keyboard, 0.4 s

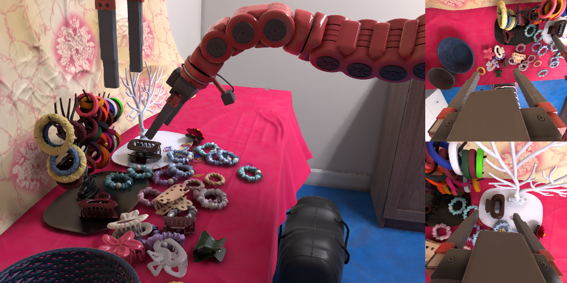R -104 351 920, -53 83 17, 30 -1 95, 80. L -116 152 610, 0 100 0, 20 0 98, 80. Camera 439, 1 38 92, 100 -3 0

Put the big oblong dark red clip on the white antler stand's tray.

R> d11 r15 s5 L> s1
